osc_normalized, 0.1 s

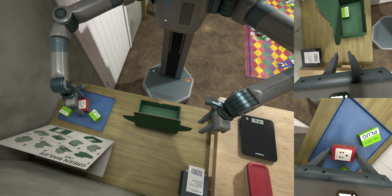R 700 -425 29, 0 0 -100, 87 49 0, 103. L 649 270 172, 17 -21 -96, -98 -16 -14, 40. Base. Camera 897 99 896, -39 -16 -91, -32 95 -3

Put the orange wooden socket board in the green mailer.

[-0.001, 0.003, 0.000, 0.000, 0.000, 0.000, -0.58, 0.000, 0.000, 0.000, 0.000, 0.000, 0.000, 0.38, 0.000, 0.000, 0.000]
